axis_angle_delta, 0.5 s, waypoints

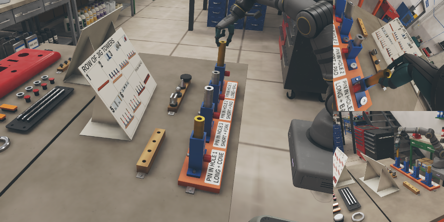R 473 -232 1111, 2 1 -100, 86 50 2, 14, tips 15 21 105, 14 57 106, 6 38 52. Base. Camera 377 917 1521, 23 -81 -54, -96 -27 0

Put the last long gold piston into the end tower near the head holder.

position: 0.0 0.0 2.0; gripper: 2.9; thumb: -0.1 -1.0 0.0; index: 0.0 1.1 0.0; middle: 0.0 -0.1 0.5
base: 0.0 -0.1 0.0
